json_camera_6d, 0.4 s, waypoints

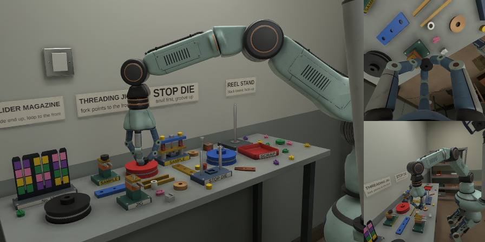R -116 109 906, 5 98 20, 85 7 -52, 22, tips 0 -15 146, 20 10 146, -17 10 146. Base. Camera 414, -4 -98 -20
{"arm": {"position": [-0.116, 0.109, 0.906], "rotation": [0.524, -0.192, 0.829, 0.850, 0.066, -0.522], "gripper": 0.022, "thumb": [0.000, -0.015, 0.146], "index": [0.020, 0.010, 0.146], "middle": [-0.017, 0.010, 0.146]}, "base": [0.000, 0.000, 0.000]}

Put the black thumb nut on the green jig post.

{"arm": {"position": [-0.141, 0.133, 0.878], "rotation": [0.424, -0.196, 0.884, 0.905, 0.048, -0.423], "gripper": 0.007, "thumb": [0.000, -0.004, 0.140], "index": [-0.001, 0.003, 0.136], "middle": [0.002, 0.002, 0.137]}, "base": [0.000, 0.000, 0.000]}
